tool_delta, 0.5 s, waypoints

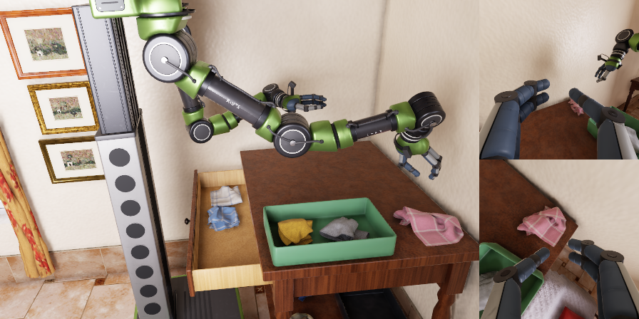R 522 531 949, 49 87 8, 68 -32 -66, 28, tips 0 -23 146, 12 22 147, -12 22 147. L 289 428 1339, 90 -2 -43, -43 8 -90, 30, tips 0 24 146, 12 -23 147, -12 -23 147. Base. Camera 1542, -2 43 90, 100 5 0

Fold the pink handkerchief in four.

R540531511485504495472t500513496i500489498m500490498 L500500501t500500500i500500500m500500500 B500500500
